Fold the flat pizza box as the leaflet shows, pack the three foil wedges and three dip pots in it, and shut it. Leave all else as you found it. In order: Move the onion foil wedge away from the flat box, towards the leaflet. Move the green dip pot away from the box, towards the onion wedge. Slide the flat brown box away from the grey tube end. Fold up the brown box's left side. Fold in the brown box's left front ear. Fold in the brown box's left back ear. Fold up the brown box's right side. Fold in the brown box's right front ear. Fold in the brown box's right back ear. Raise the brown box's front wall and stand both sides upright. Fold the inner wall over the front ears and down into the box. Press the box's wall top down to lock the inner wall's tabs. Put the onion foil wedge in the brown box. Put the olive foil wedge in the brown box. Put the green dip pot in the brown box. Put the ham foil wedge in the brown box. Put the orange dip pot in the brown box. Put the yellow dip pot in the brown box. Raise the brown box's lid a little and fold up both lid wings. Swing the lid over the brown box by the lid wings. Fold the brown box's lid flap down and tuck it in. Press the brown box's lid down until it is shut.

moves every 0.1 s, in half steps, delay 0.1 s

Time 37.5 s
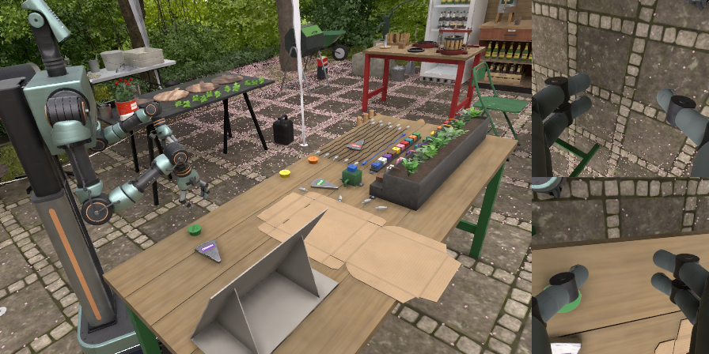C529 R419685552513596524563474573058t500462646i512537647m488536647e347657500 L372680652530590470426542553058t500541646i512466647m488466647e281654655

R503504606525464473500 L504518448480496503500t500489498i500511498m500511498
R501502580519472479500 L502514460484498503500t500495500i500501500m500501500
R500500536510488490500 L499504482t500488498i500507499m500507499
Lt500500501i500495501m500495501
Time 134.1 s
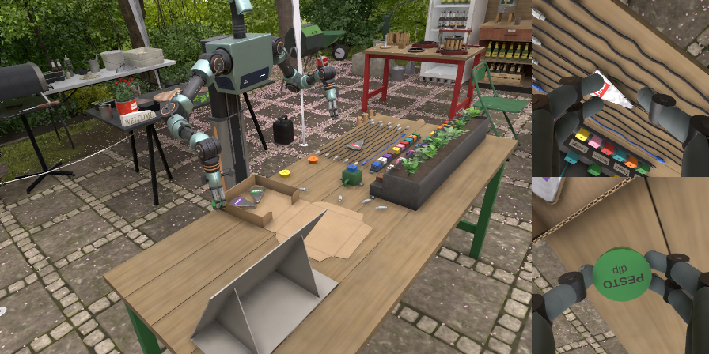C529 R441685540500600500541500409042t500470645i512529646m488529646e397617606 L584670720516594470526525593030t500524646i512477647m488477647e536641802

R597500562500428500500
R564500539500454498500
R523498515
R500498504502498500500
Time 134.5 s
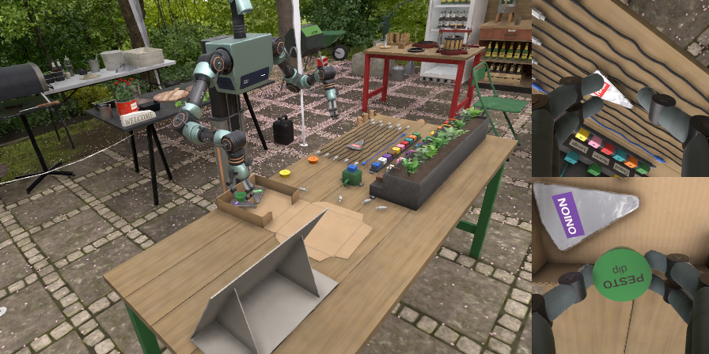C529 R463686553500600500583500444041t500470645i512529646m488529646e407628610 L585670720516594470526525593030t500524646i512477647m488477647e536641802

hold
hold
hold
hold
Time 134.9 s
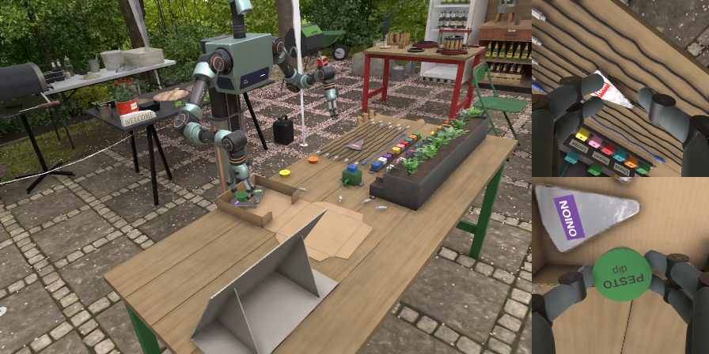C529 R463686554500600501584500445041t500470645i512529646m488529646e407629610 L584670720516594470526525593030t500524646i512477647m488477647e536641802

hold
R498498500
hold
hold
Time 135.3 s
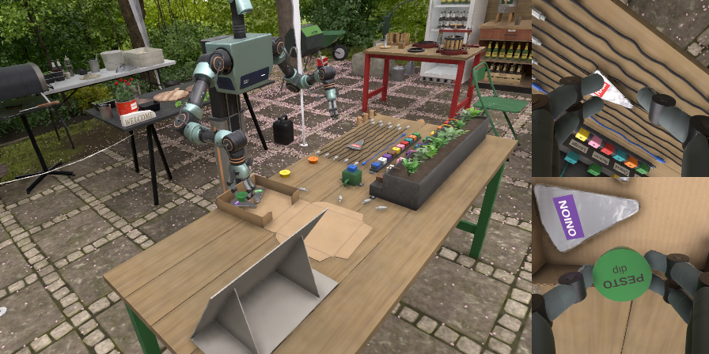C529 R463686554500600501583500445041t500470645i512529646m488529646e407629610 L584670720516594470526525593030t500524646i512477647m488477647e536641802

hold
R500532502498500500500
R500566502
R500560504
R500540502498500500500
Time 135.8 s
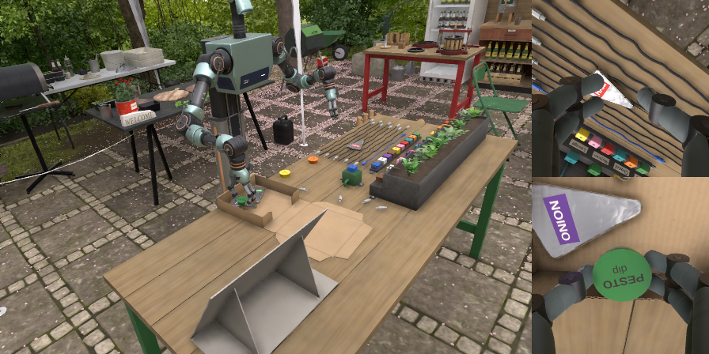C529 R463693554500600500583500445042t500470645i512529646m488529646e410632612 L584670720516594470526525593030t500524646i512477647m488477647e536641802

R498532502
R498526502
R498514502
hold
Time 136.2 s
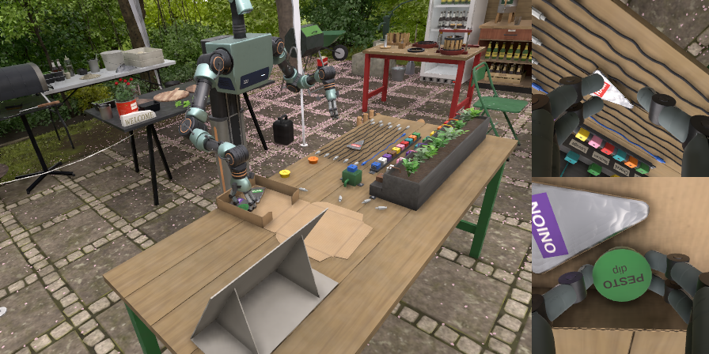C529 R463701554500600500583500445042t500470645i512529646m488529646e412636615 L584670720516594470526525593030t500524646i512477647m488477647e536641802

hold
R500500502t500506499i500495499m500495499 Lt500504500i500496500m500496500
Rt500502500i500498500m500498500 Lt500512500i500487500m500488500
R498494502502500500500t500499500i500501500m500501500 Lt500520500i500479500m500480500
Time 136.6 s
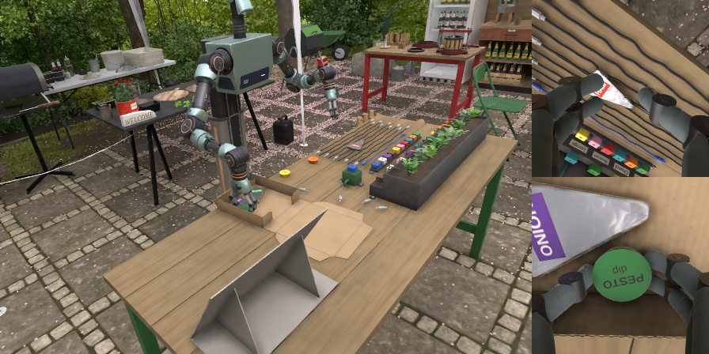C529 R463702554500600499583500445042t500470645i512529646m488529646e412636615 L584670720516594470526525593033t500526646i512476647m488475647e536641802

R498482500t500498500i500502500m500502500 L502500500500496500500t500525500i500474500m500475500
R498454500t500497500i500504500m500504500 L515508485502482506500t500522500i500477500m500477500
R500426504500498500500t500496500i500504500m500505500 L531518471505466514500
R507420514498490498500t500494500i500506500m500506500 L536522462507458518500t500507499
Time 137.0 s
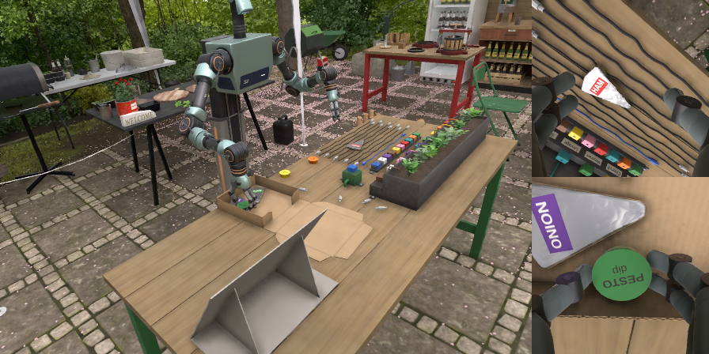C529 R463695554500600500584500445048t500467646i512532647m488532647e411634613 L587672718515595473516525596085t500552646i512449647m488449647e535645797

R517430531498480494500i500505500 L536522462509456518500
R535446561495464488500 L534520464509456516500
R550458586493446484500 L534520464509456514500
R556466600491438482500t500499500 L537522466509456512500
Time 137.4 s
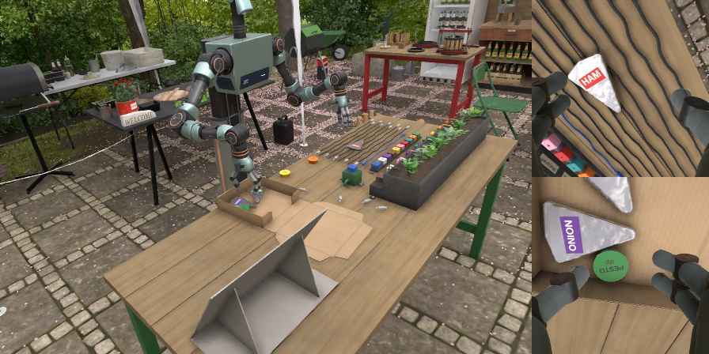C529 R470682563506600497593493464057t500462646i512537647m488537647e403628611 L595677709510598483481518596094t500556645i512445647m488445647e535653771

R563468605489434480500 L538522464509454512500
R565470603485432483500 L536522462511454512500
R565472603483434483500 L536522462510456510500
R563472603481434483500 L538522464510456510500
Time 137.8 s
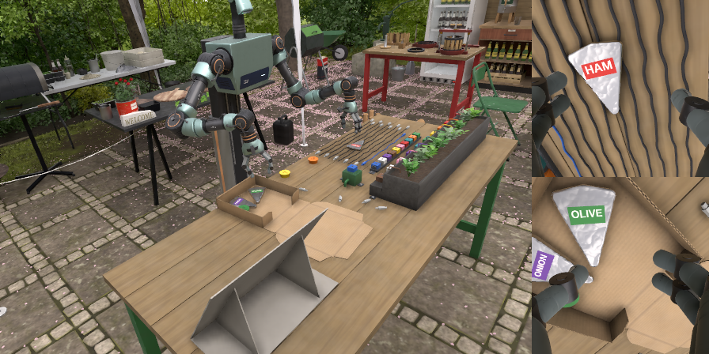C529 R484675585521597494597480515058t500462646i512537647m488537647e398630616 L603682701504600494447507585094t500556645i512445647m488445647e540650752

R556472596481440483500 L535518468510458508500
R535482559488464491500 L519510481506474504500
R511494520
hold
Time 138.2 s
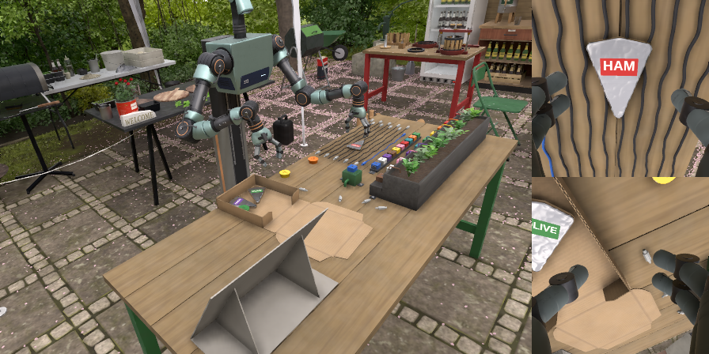C529 R495671601532594492583475549058t500462646i512537647m488537647e404642627 L609686695500600501428499570094t500556645i512445647m488445647e546644741

L498498502
hold
hold
hold
L500500502
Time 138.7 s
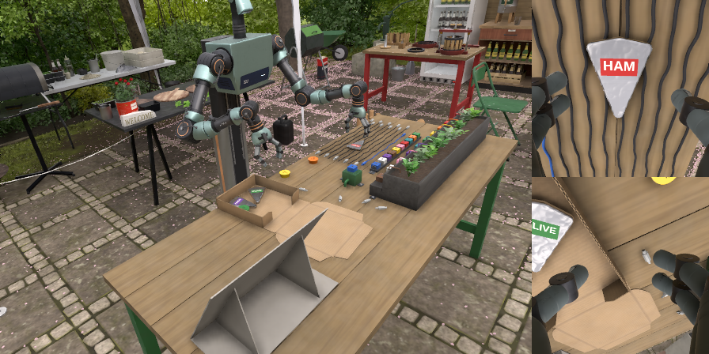C529 R495671600532594493584475549058t500462646i512537647m488537647e404642627 L609686695500600500428500570094t500556645i512445647m488445647e545645741

hold
L500498502
hold
hold
L500514502500496500500t500493500i500504500m500504500
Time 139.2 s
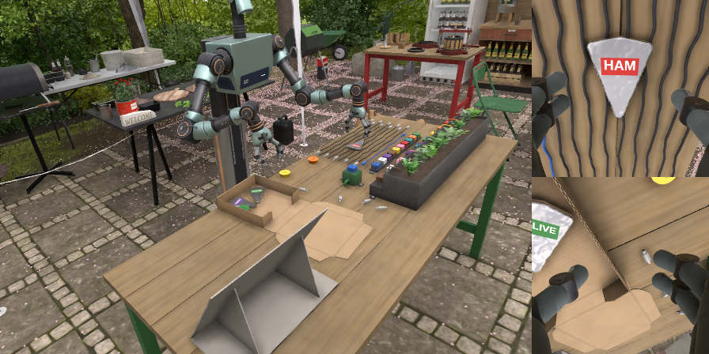C529 R495671600532594493584475549058t500462646i512537647m488537647e404642627 L609686695500600500428500570094t500556645i512445647m488445647e546645741

L500532502498494500500
L500544504498496500500i500504500
L500550504500496500500t500498500i500505500m500504500
L500548502m500504500
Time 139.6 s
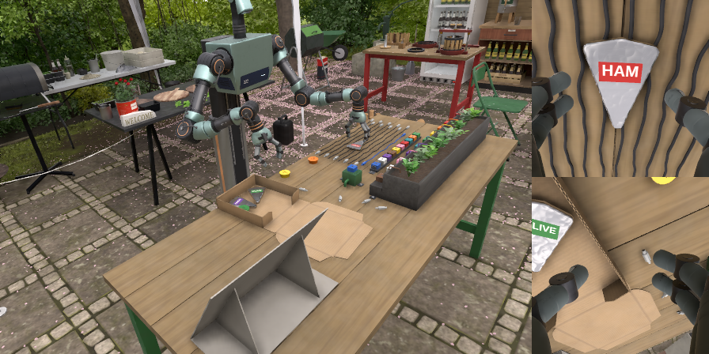C529 R495671600532594493584475549058t500462646i512537647m488537647e404642627 L609692696500600500426500568085t500550645i512448647m488448647e545645742

L498542500i500505500m500504500
L498530500t500498500i500505500m500504500
L498518502t500497500i500505500m500504500
L500510502t500497500i500505500m500504500
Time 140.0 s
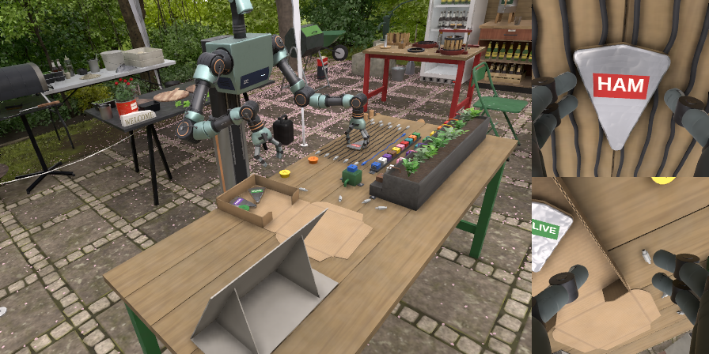C529 R495671600532594493584475549058t500462646i512537647m488537647e404642627 L609702695500600500426500567078t500549645i512454647m488453647e544646741

L500504502t500497500i500505500m500505500
Lt500497500i500505500m500505500
Lt500497500i500505500m500505500
Lt500496500i500505500m500505500
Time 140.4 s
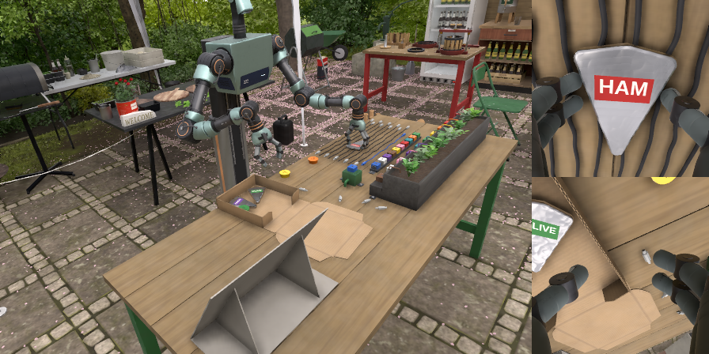C529 R495671600532594493584475549058t500462646i512537647m488537647e404642627 L609704696500600500426500567070t500545645i512459647m488458647e544646741

Lt500495500i500505500m500505500
Lt500500501i500499500m500505500
Lt500501500i500499500m500505500
L498498500m500505500
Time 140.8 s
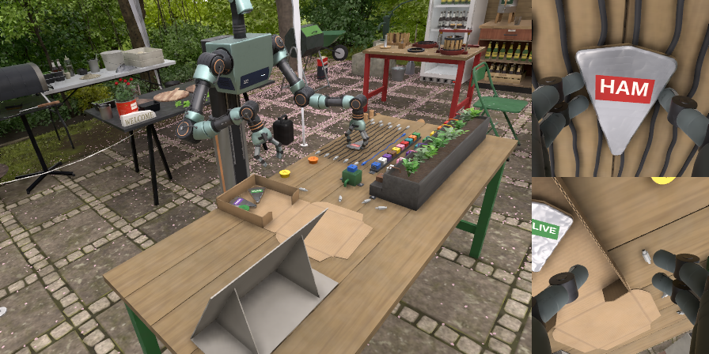C529 R495671600532594493584475549058t500462646i512537647m488537647e404642627 L609704696500600500426500567066t500544646i512460647m488463647e544646741

Lm500505500
Lm500505500
L498498502m500506500
Lt500497500i500502500m500502499
Lt500493500i500504500m500503499
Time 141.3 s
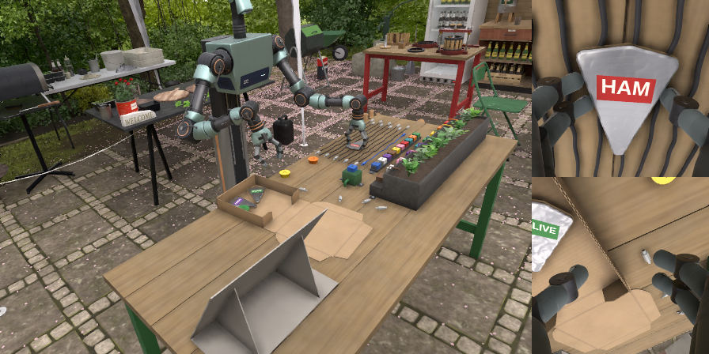C529 R495671600532594493584475549058t500462646i512537647m488537647e404642627 L609703695500600500426500567065t500546645i512459647m488468647e544646741

Lt500489499i500507499m500505498
Lm500506498
Lt500490499i500508499m500509498
Lm500509499
hold
L498480502
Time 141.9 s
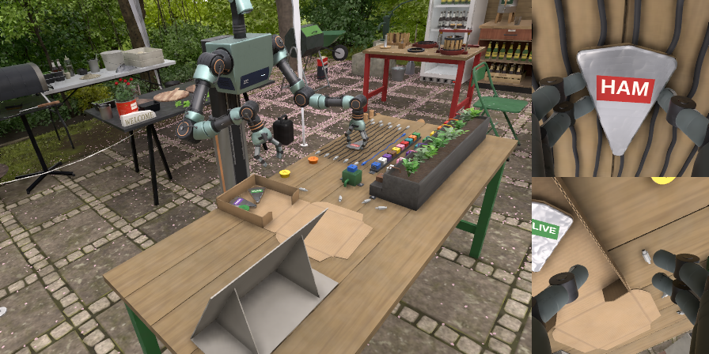C529 R495671600532594493584475549058t500462646i512537647m488537647e404642627 L609704695500600500426500567060t500542645i512462646m488469646e544646741

L498446502
L498422498500498500500
L498418492500492500500
L493426476500478500500
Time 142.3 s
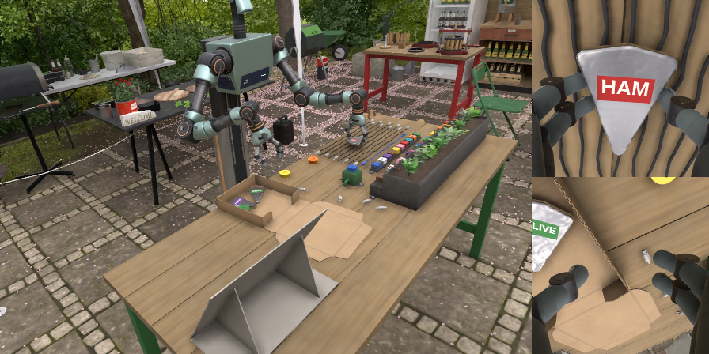C529 R495671600532594493584475549058t500462646i512537647m488537647e404642627 L609694695500600500425500566060t500542645i512462647m488469647e544645741

L486440459500462500500
L479452441500448500500
L477460427500436500500
L475468423500430502500
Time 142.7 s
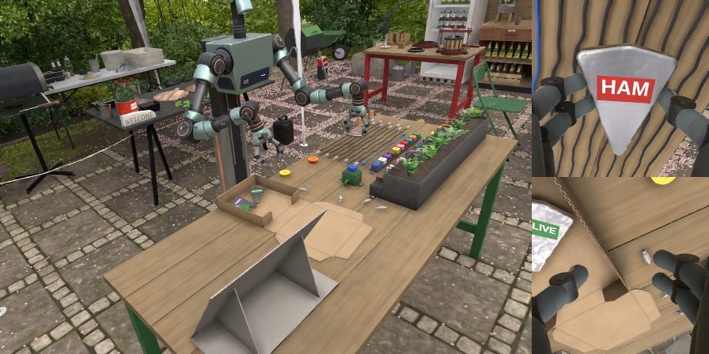C529 R495671600532594493584475549058t500462646i512537647m488537647e404642627 L606681686500600500410500544060t500542645i512462647m488469647e545642733

L474468419500426502500
L474468419500426500500
L474468419500426498500
L477472435500440500500
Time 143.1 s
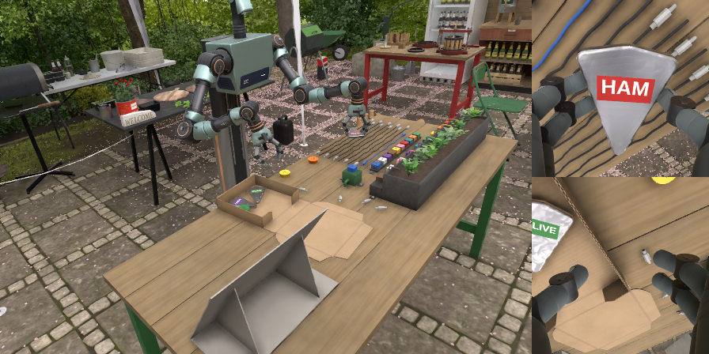C529 R495671600532594493584475549058t500462646i512537647m488537647e404642627 L601674669499600500400499492060t500542645i512462647m488469647e543635719

L487484467500468500500
hold
hold
L502498506498500500500
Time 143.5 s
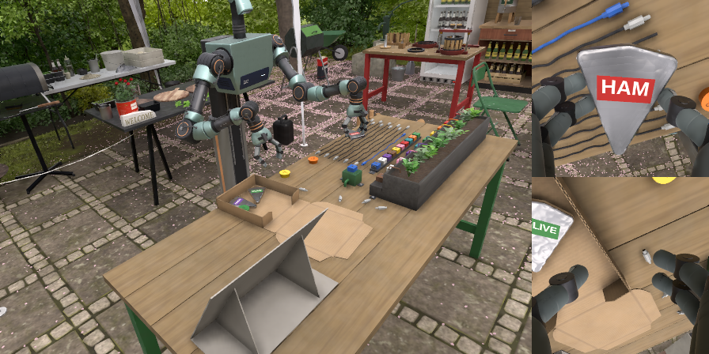C529 R494671600532594493584475549058t500462646i512537647m488537647e404642627 L597671660500600501407500464059t500542645i512462647m488469647e541631713

hold
B500498499
B499492496
B498483492
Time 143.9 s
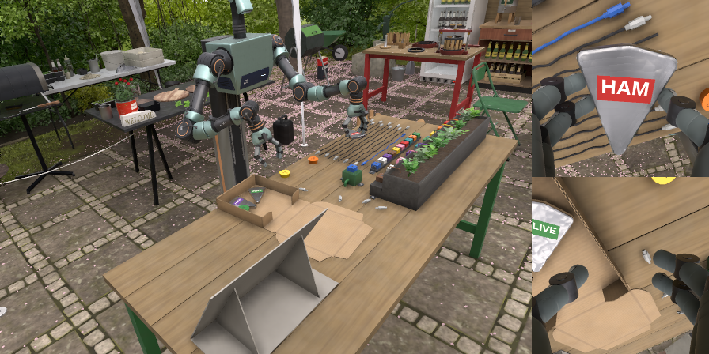C529 R494671600532594493584475549058t500462646i512537647m488537647e404642627 L598671660500600500407500464059t500542645i512462647m488469647e541631713

B497473487
B496463483
B494455479
B493449475
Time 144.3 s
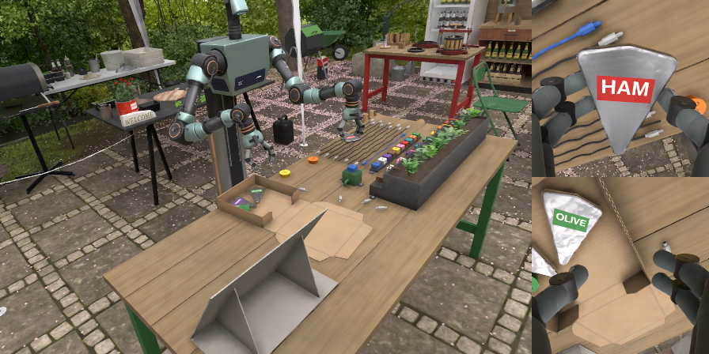C529 R483671592532594491585476546058t500462646i512537647m488537647e393642621 L588671647499600500405499468059t500542645i512462647m488469647e533631702

B493443472
L496496502 B492439470
B491436469
B491433467
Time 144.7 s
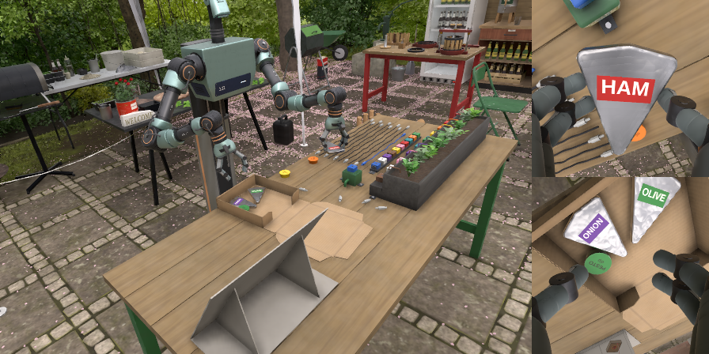C529 R453671572531594489589475539058t500462646i512537647m488537647e367642610 L563671619500600500403500476059t500542645i512462647m488469647e513631679

B491433467
B491435468
B491436469
B492439471
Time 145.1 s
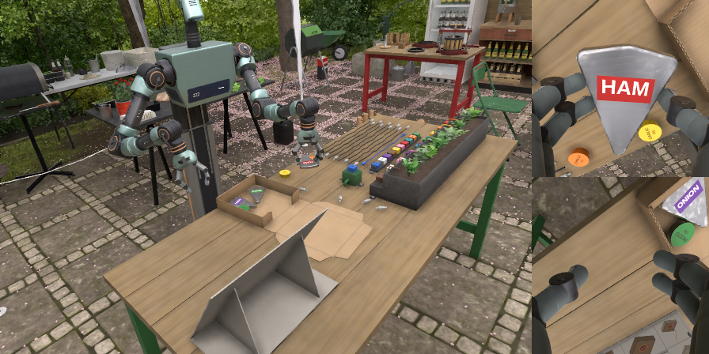C529 R421671554530594486592475531058t500462646i512537647m488537647e334642598 L534671591500600500401500485059t500542645i512462647m488469647e487631652

B493446474
B494451476
B495459480
B496467483
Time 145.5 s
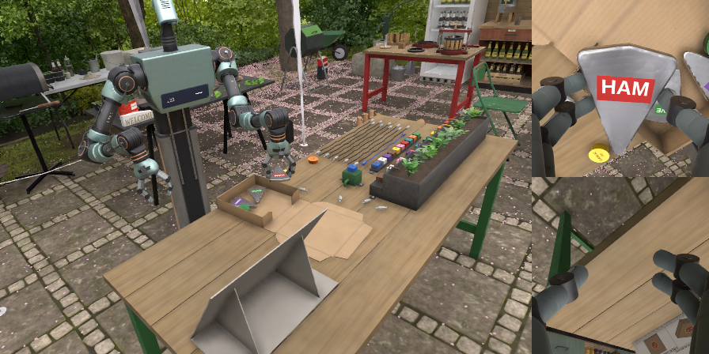C529 R384671538529594483594475522058t500462646i512537647m488537647e306642592 L500671564500600500400500494059t500542645i512462647m488469647e463631633

B497475487
B498485493
hold
hold
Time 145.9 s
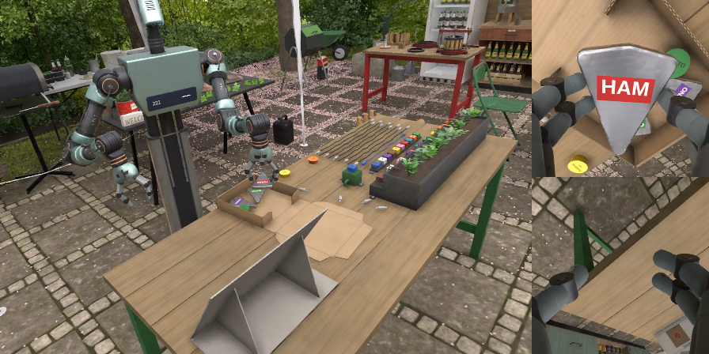C529 R368671533528594482595475518058t500462646i512537647m488537647e293643589 L485671554500600500400500498059t500542645i512462647m488469647e451631624

hold
hold
hold
hold
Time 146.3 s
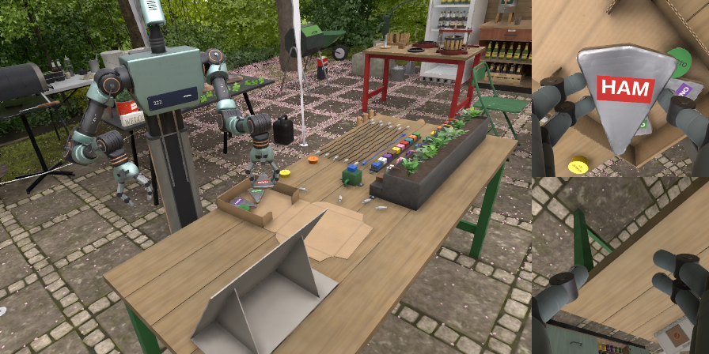C529 R369671534528594482595475518058t500462646i512537647m488537647e293642589 L487671555499600500400499498059t500542645i512462647m488469647e451631624

hold
hold
hold
L494556502
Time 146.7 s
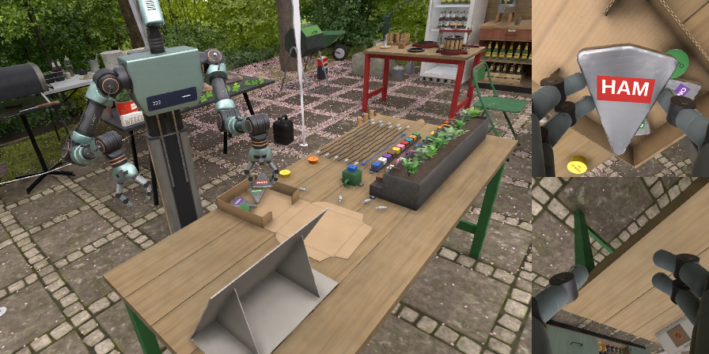C529 R368671533528594482595475518058t500462646i512537647m488537647e292642589 L486671555500600500400500498059t500542645i512462647m488469647e451631624

L486604501
L486580501
L496524500
L500500502
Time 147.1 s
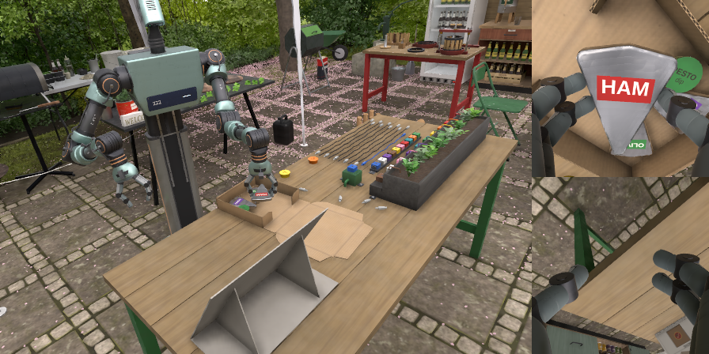C529 R369671533528594482595475518058t500462646i512537647m488537647e293642589 L484685554500600501400500498059t500542645i512462647m488469647e449633626

hold
hold
hold
L502532508
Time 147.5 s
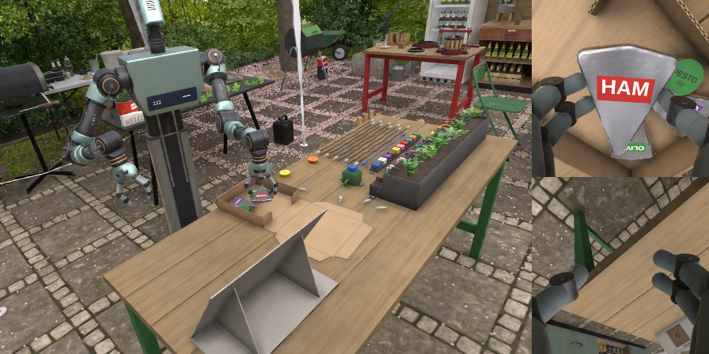C529 R369671533528594482595475518058t500462646i512537647m488537647e293642589 L484686554500600500400500498059t500542645i512462647m488469647e449634626

L505564512
L504564510
L504540504498500498500
L502530502
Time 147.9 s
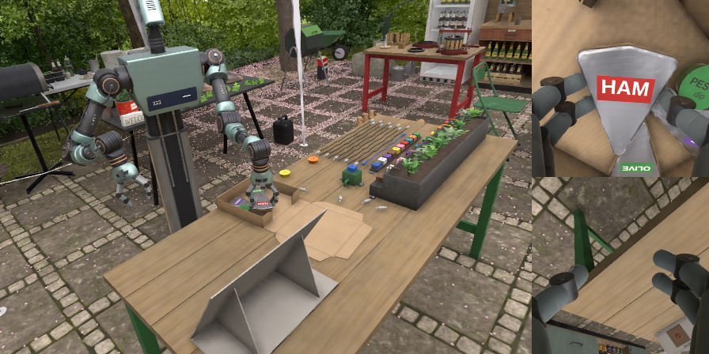C529 R369671533528594482595475518058t500462646i512537647m488537647e293642589 L485697555500600500400500498059t500542645i512462647m488469647e450635627

L498526504
L498516504
hold
hold
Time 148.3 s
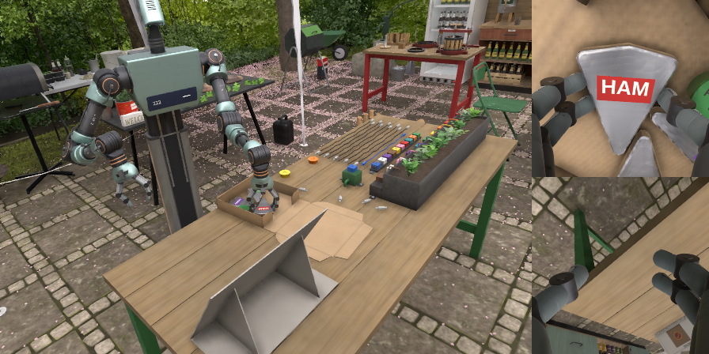C529 R369671533528594482595475518058t500462646i512537647m488537647e293642589 L485703556500600500400500498059t500542645i512462647m488469647e450635628

hold
L500498500t500495500i500503500m500504500
Lt500501500i500501500m500501500
L500494502500500502500t500502500i500498500m500499500
L500482502t500503500i500497500m500497500
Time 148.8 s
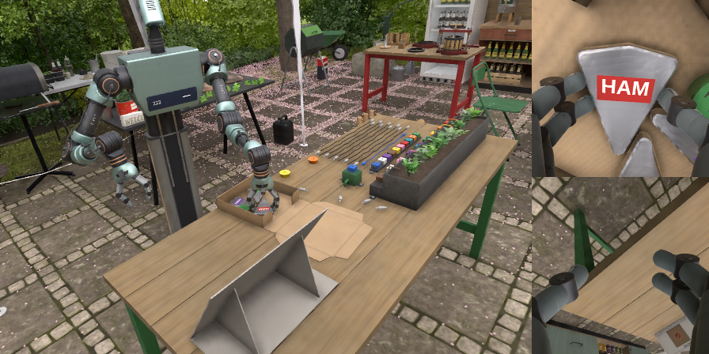C529 R369671533528594482595475518058t500462646i512537647m488537647e293642589 L485703555500600500400500498061t500544645i512462647m488469647e451635627

L502454502t500503500i500496500m500496500
L500428504t500507500i500492500m500488500
L505424516500502500500t500505500i500492500m500485500
L515436531502506500500t500502500
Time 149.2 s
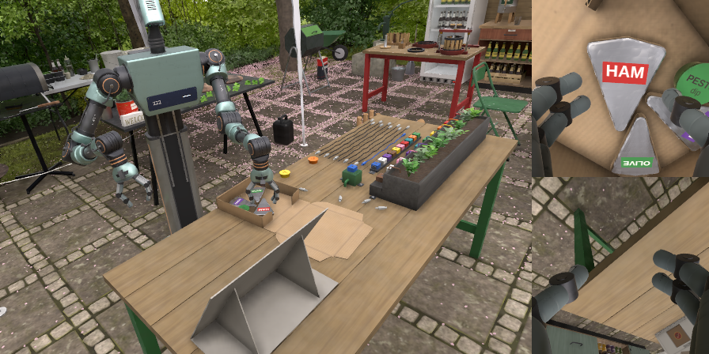C529 R369671533528594482595475518058t500462646i512537647m488537647e293642589 L485691556500600499400500498072t500549645i512456647m488462647e450635628

L533458559502514500500
L546482582500522500500
L556494598500526500500
L559500606500526500500
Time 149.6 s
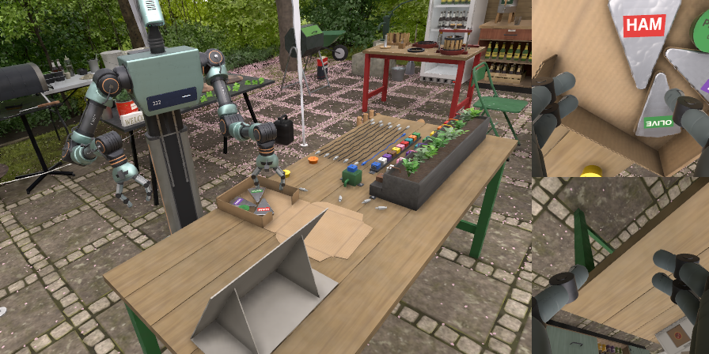C529 R369671533528594482595475518058t500462646i512537647m488537647e293642589 L493684569500600500401500511080t500550645i512452647m488452647e452641635

L559502606500526500500
L559500606502528500500
L561500607502528500500
L559502606500528502500
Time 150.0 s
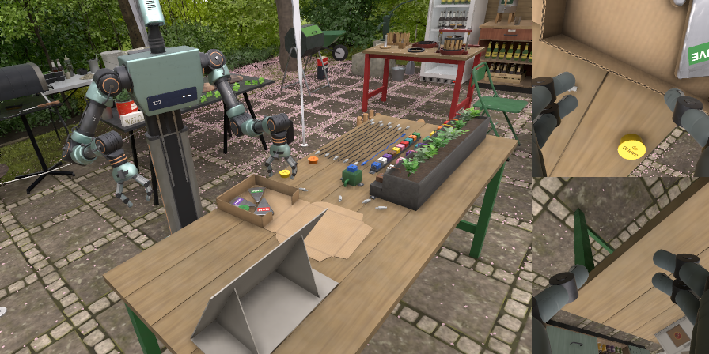C529 R369671533528594482595475518058t500462646i512537647m488537647e293642589 L506684592500600500405500531080t500550645i512452647m488452647e462648653

L559502608500528502500
L559500604500526500500
L559500608502528500500
L559500606500528500500
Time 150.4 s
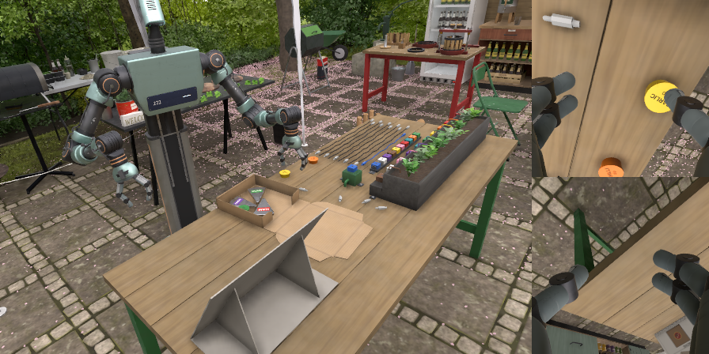C529 R369671533528594482595475518058t500462646i512537647m488537647e293642589 L520685615500600500414500551080t500550645i512452647m488452647e475647676

L557500604500526500500
L559500606500526500500
L557500604500526500500
L559500606500528500500
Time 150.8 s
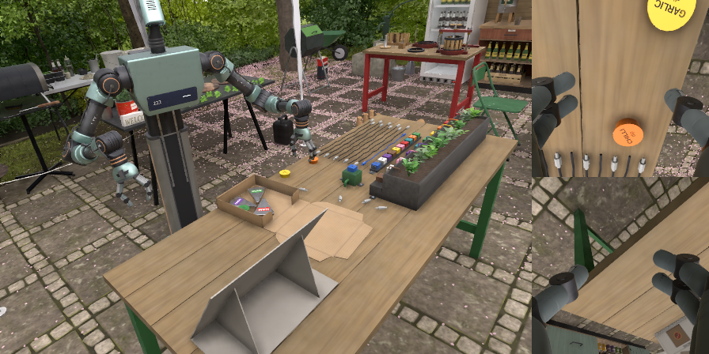C529 R369671534528594482595475518058t500462646i512537647m488537647e293642589 L533685637500600500426500567080t500550645i512452647m488452647e487635700

L559500606500528500500
L552498596500524500500
L533498561500516500500
L509498522
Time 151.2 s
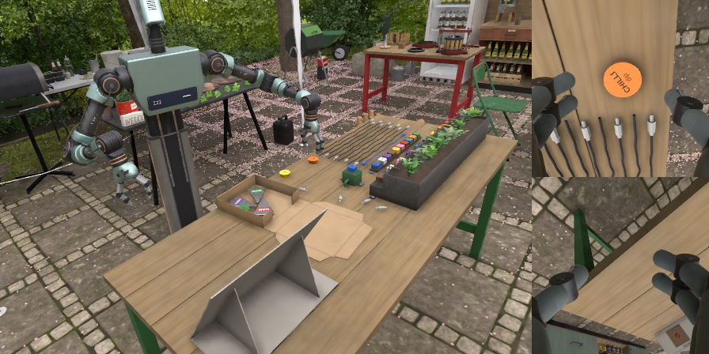C529 R369671534528594482595475518058t500462646i512537647m488537647e293642589 L546686659500600501440500580080t500550645i512452647m488452647e495616718

hold
hold
hold
hold
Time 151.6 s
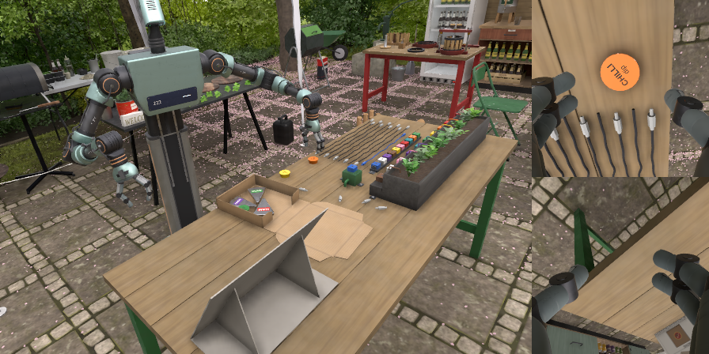C529 R369671534528594482595475518058t500462646i512537647m488537647e293642589 L546686659500600500441500581080t500550645i512452647m488452647e495613719

hold
L496498500
L496498500
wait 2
L498512502t500494500i500504500m500503500
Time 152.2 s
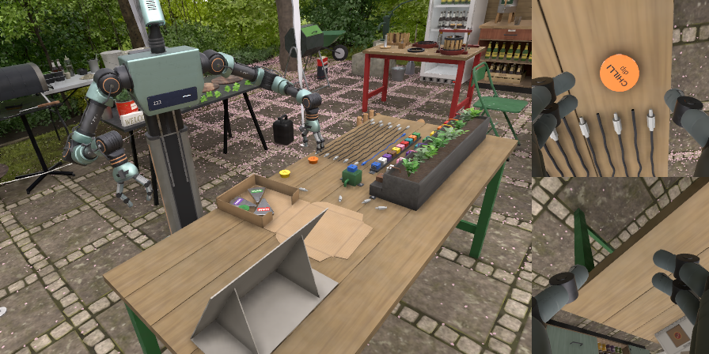C529 R369671534528594482595475518058t500462646i512537647m488537647e293642589 L546686659500600500441500581080t500550645i512452647m488452647e495613719

L500530504t500493500i500505500m500504500
L502544504
L502550502i500505500m500504500
L498548500t500496500i500505500m500504500
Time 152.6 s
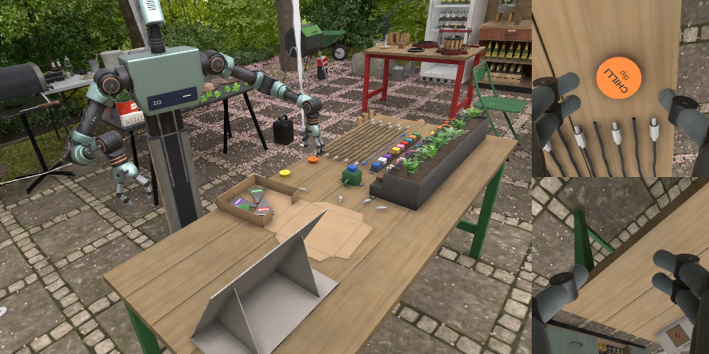C529 R369671534528594482595475518058t500462646i512537647m488537647e293642589 L546692660500600500441499581071t500544645i512456647m488455647e493619717

L498540500t500496500i500505500m500504500
L498528500t500495500i500505500m500505500
L498520502t500495500i500505500m500505500
L498510502t500495500i500505500m500505500
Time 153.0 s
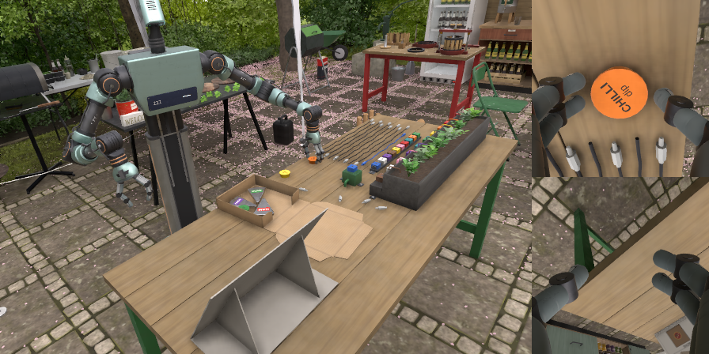C529 R369671534528594482595475518058t500462646i512537647m488537647e293642589 L546702660500600500441499581061t500539645i512462647m488460647e490626713

L498504500t500495500i500505500m500505500
Lt500495500i500505500m500505500
Lt500495500i500505500m500505500
Lt500495500i500505500m500505500
